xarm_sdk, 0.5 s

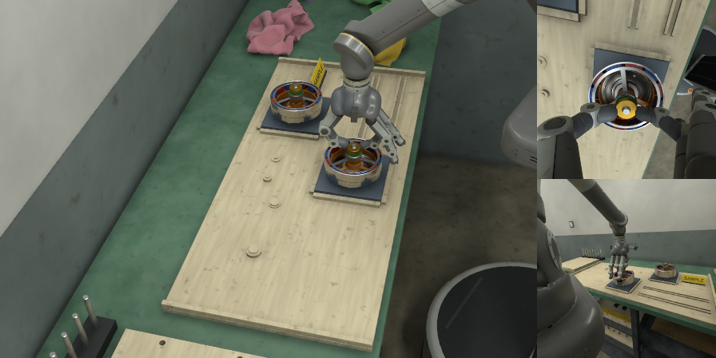R 454 285 112, 0 0 -100, -87 -49 0, 25, tips 0 -25 158, 30 108 170, 0 23 160, -30 94 176. Camera -224 1376 1174, 49 -56 -67, -78 -62 -6
arm.set_servo_cartesian([454.3, 284.9, 111.6, -179.8, 0.2, -60.4])
arm.set_gripper_position(140)
arm.move_thumb(0.0, -25.3, 158.0)
arm.move_index(30.3, 108.1, 170.2)
arm.move_middle(0.0, 23.0, 160.2)
arm.move_ring(-30.3, 94.0, 175.9)

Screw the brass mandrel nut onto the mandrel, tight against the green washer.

arm.set_servo_cartesian([454.8, 285.5, 106.8, -180.0, 0.0, -76.3])
arm.set_gripper_position(59)
arm.move_thumb(0.0, -12.1, 150.4)
arm.move_index(30.3, 107.7, 170.8)
arm.move_middle(0.0, -0.7, 146.9)
arm.move_ring(-30.3, 94.0, 175.8)
